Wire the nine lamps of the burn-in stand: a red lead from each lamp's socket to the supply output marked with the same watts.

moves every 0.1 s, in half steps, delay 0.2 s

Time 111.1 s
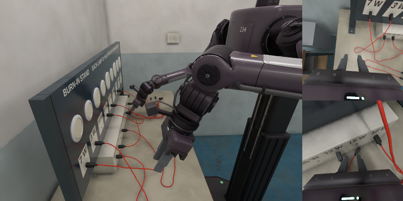C526 R468641494448584517531500595026e579573514 L506589329459591499497500600030e595522288

R501498502
hold
hold
hold
R503498501500500500474
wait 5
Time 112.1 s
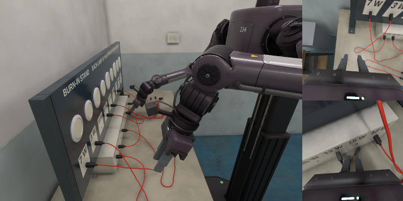C526 R468641494448584517531500595000e579573514 L506589329459591499497500600030e595522288

R498500501500496500500
R494504500500488500500
R488508498500480500500
R481516497500470500500e478486505
R481520497500470500500
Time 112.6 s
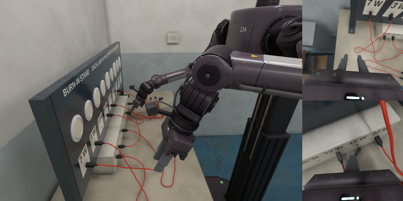C526 R466642494447584513523500597000e577573514 L506589329459591499497500600030e595522288

R485522500500480500500
R493522499498490501500
R497518499
R500512500501498502500
R502506499
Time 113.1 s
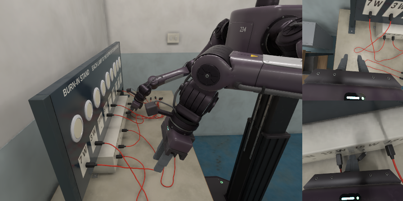C526 R462648493446584503507500600000e573571514 L505589329459591499497500600030e595522288

R508502503500500500500
R519500509
R535498516500504500500
R550498520500506500500
R556500524
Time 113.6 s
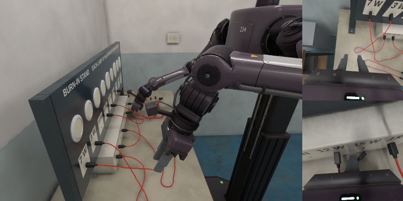C526 R465649494446584504507500600000e577571516 L505589329459591499497500600030e595522288

R554500525500504500500
R543496519500504500500
R529494512
R514484507500502500500
R502472504
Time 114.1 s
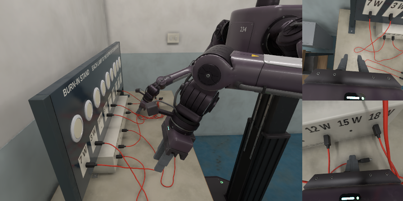C526 R478648500446584506511500599000e587569522 L506589329459591499497500600030e595522288

R496466502
R498468501
R500476500e494492507
R501484502
hold
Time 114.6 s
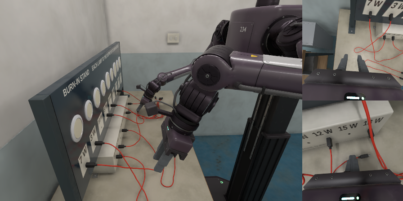C526 R478641501446584506511500599000e588568525 L506589329459591499497500600030e595522288

R500496500
hold
hold
hold
R502500504498510501532
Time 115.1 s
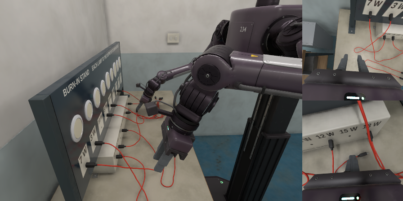C526 R477640501446584506511500599000e587567525 L506589329459591499497500600030e595522288

R500500506498522501500
R502500510500532500500
R500498511500542500500
R501498513500546500500
R501500513500546500500
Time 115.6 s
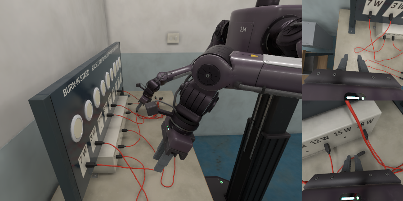C526 R477640503450584520539501592032e587570521 L506589329459591499497500600030e595522288

R499500513500546500500
R499502513500546500500
R499502513500546500500
R500502515502546499500
R498506516502542499500
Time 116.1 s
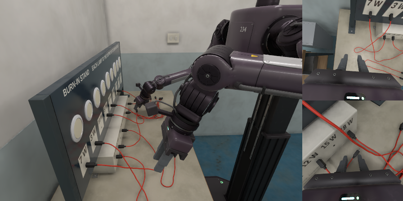C526 R477641506462584538571501570032e582575513 L506589329459591499497500600030e595522288

R496512517500538500500
R498518516501526502500
R497522514501514502500
R499524509
R500522504
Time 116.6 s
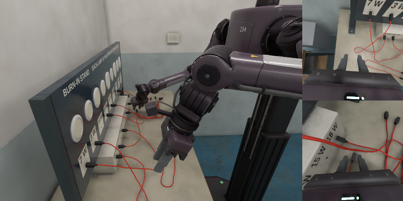C526 R475645510475584548589500546032e574575507 L505589329459591499497500600030e595522288

R502516504500500500500
R501508502
hold
hold
hold
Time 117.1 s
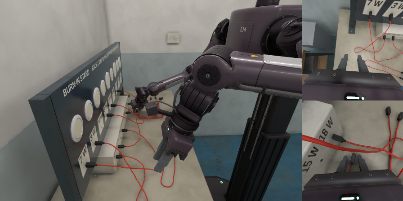C526 R475649511475584548589500545032e573575506 L506589329459591499497500600030e595522288

R503500501500500500468
hold
hold
hold
hold
hold
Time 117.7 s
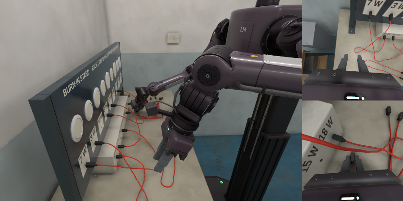C526 R475649511475584548589500545012e573575505 L506589329459591499497500600030e595522288

R507488495
R514468488500498500500
R532446482500490500500
R553422482500478500500
R566410498500466500500
